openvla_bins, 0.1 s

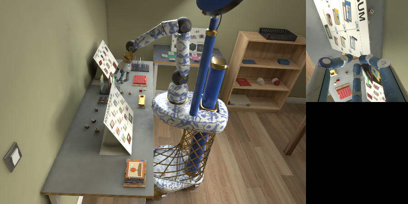R -221 -144 1455, -37 76 54, -74 -59 33, 16, tips 0 -20 146, 12 7 145, -12 7 145. Base. Camera 1060, 7 -81 -59

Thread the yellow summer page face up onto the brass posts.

118 117 141 135 124 125 40 128 128 128 128 128 128 128 128 128 128 128 128
